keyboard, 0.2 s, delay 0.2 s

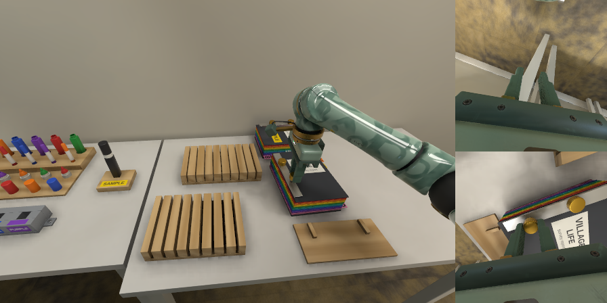R 189 386 403, 0 100 0, 1 0 100, 24. L -190 675 84, 18 96 24, -97 21 -13, 28. Base. Head -12 37. Camera 1337, 0 61 80, 100 0 0

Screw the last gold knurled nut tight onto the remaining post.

R> f4 x5
